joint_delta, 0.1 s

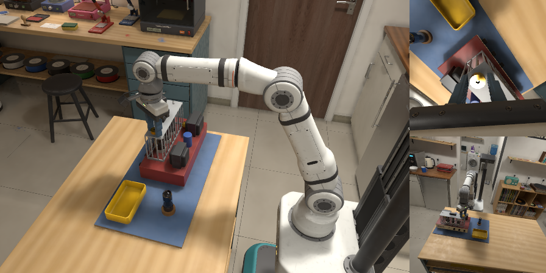R joints 1 23 71 0 86 -55, 623 -11 1053, 0 0 -100, 80 -59 0, 34. Torso joints 339. Base. Camera 315 731 1698, 14 -75 -65, -98 -21 2

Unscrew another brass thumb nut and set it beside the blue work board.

R500500500501500800500 B500500500
